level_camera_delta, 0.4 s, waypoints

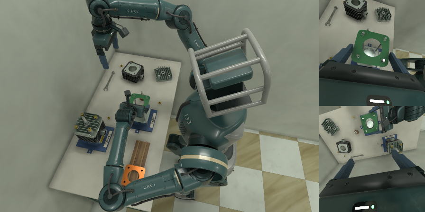R -190 538 590, 0 100 0, -20 0 -98, 110. L -104 827 541, 15 67 72, 98 0 -20, 103. Base. Camera 1016, 1 84 54, 100 -1 0

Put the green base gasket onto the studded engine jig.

L500552500500500500496 B500500500
